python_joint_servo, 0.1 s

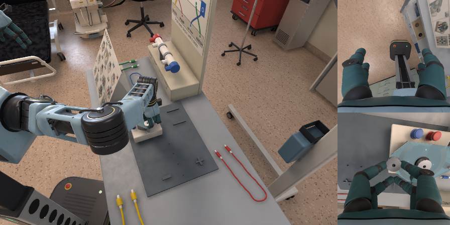R joints 45 119 -66 118 -79 66 143, 284 -511 122, 0 1 -100, 79 61 1, 22, tips 18 -19 130, 19 19 131, -19 6 127, -19 -6 127. L joints 105 35 -73 94 -75 114 -26, 446 138 356, 0 0 -100, 0 -100 0, 112, tips 19 66 131, 19 -66 131, -19 -66 131, -19 66 131. Torso joints 738. Base. Camera -233 -677 848, 62 10 -78, 16 -99 0
right.servo_j([0.787, 2.076, -1.154, 2.056, -1.374, 1.149, 2.498])
right.gripper.move(0.022)
right.move_thumb(0.018, -0.019, 0.130)
right.move_index(0.019, 0.019, 0.131)
right.move_middle(-0.019, 0.006, 0.127)
right.move_ring(-0.019, -0.006, 0.127)
left.servo_j([1.827, 0.619, -1.266, 1.646, -1.307, 1.997, -0.454])
left.gripper.move(0.112)
left.move_thumb(0.019, 0.066, 0.131)
left.move_index(0.019, -0.066, 0.131)
left.move_middle(-0.019, -0.066, 0.131)
left.move_ring(-0.019, 0.066, 0.131)
torso.move(0.738)
base.move(0.000, 0.000, 0.000)

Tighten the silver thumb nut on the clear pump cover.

right.servo_j([0.781, 2.093, -1.160, 2.057, -1.363, 1.146, 2.835])
right.gripper.move(0.007)
right.move_thumb(0.019, -0.006, 0.126)
right.move_index(0.019, -0.002, 0.123)
right.move_middle(-0.019, -0.001, 0.123)
right.move_ring(-0.019, 0.001, 0.123)
left.servo_j([1.828, 0.618, -1.266, 1.644, -1.306, 1.998, -0.454])
